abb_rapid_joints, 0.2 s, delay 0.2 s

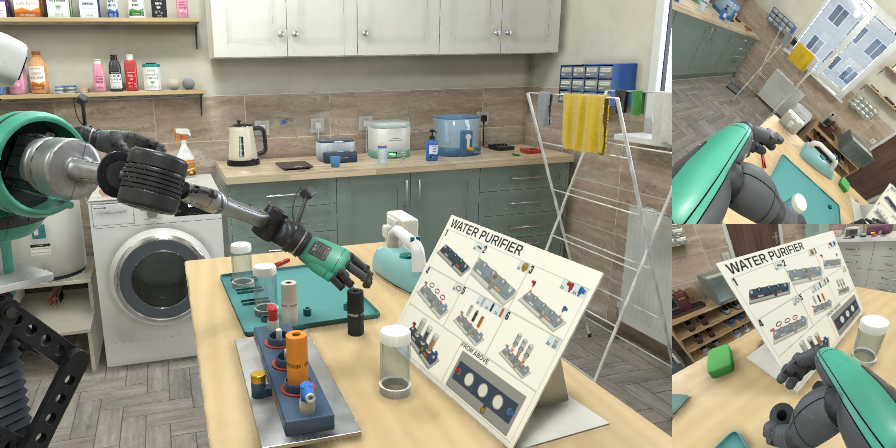R joints 64 92 -86 101 25 -58 155, 470 -613 133, 68 -10 -73, -15 -99 -1, 47, tips 15 16 124, 23 77 125, 7 78 125, -10 40 66, -21 39 60. L joints 29 39 -9 119 76 -58 67, 495 95 365, 1 -96 -27, -100 -4 8, 96, tips 15 12 123, 21 -106 124, 4 -106 125, -13 -107 122, -28 -104 102. Torso joints 335. Base. Camera -580 -1316 570, 79 56 -24, 58 -82 -2
T_ROB_R: MoveAbsJ [64.3,91.6,-85.8,101.2,24.7,-58.0,155.3], vmax, fine, tool0;
T_ROB_R: g_MoveTo 46.8;
T_ROB_R: Set_thumb [15.4,15.8,124.3];
T_ROB_R: Set_index [23.4,77.3,125.4];
T_ROB_R: Set_middle [6.8,77.9,125.3];
T_ROB_R: Set_ring [-9.8,40.3,66.1];
T_ROB_R: Set_little [-21.4,39.4,59.5];
T_ROB_L: MoveAbsJ [29.0,38.8,-8.8,118.5,76.0,-58.3,67.1], vmax, fine, tool0;
T_ROB_L: g_MoveTo 96.0;
T_ROB_L: Set_thumb [15.1,12.0,123.1];
T_ROB_L: Set_index [21.1,-105.6,124.2];
T_ROB_L: Set_middle [4.0,-106.2,125.3];
T_ROB_L: Set_ring [-12.6,-106.9,121.5];
T_ROB_L: Set_little [-28.1,-104.4,102.2];
Set_torso [335.1];
Set_base [0.0,0.0,0.0];

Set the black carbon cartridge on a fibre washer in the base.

T_ROB_R: MoveAbsJ [63.7,91.0,-86.3,100.6,23.4,-57.6,156.7], vmax, fine, tool0;
T_ROB_R: g_MoveTo 47.0;
T_ROB_R: Set_thumb [15.5,15.9,124.3];
T_ROB_R: Set_index [23.3,77.5,125.5];
T_ROB_R: Set_middle [6.8,78.4,125.3];
T_ROB_R: Set_ring [-9.8,39.8,65.8];
T_ROB_R: Set_little [-20.6,39.4,59.7];
T_ROB_L: MoveAbsJ [29.0,38.8,-8.8,118.4,76.1,-58.2,67.0], vmax, fine, tool0;
